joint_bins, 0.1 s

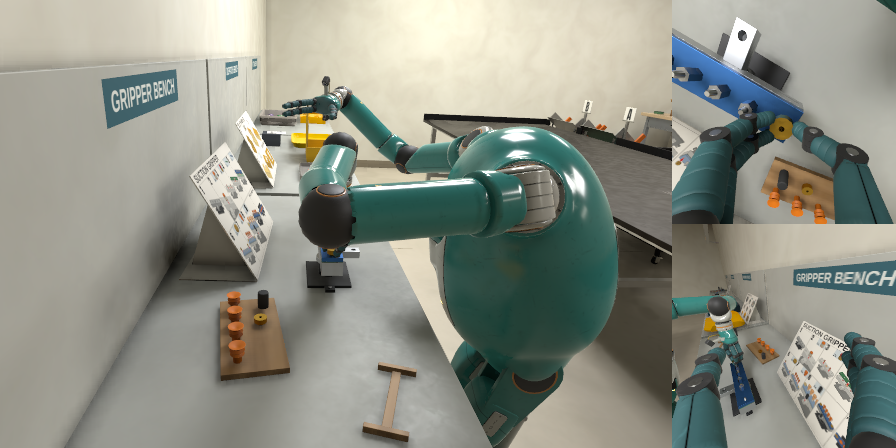R joints 53 59 9 79 -54 85 -140, 523 -285 378, 24 96 -13, 97 -24 3, 126, tips 0 -75 146, 12 74 147, -12 74 147. L joints 87 49 -60 120 -91 91 -140, 376 60 122, 3 -12 -99, -66 74 -11, 17, tips 0 17 145, 12 -17 146, -12 -17 147. Torso joints 469. Base. Camera 222 1000 536, 15 -93 -35, -98 -18 5

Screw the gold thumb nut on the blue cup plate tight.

128 128 128 128 128 128 128 255 128 128 128 128 128 128 128 128 128 127 129 128 128 128 127 106 3 128 128 128 128 128 128 128 128 128 128 128 128 128
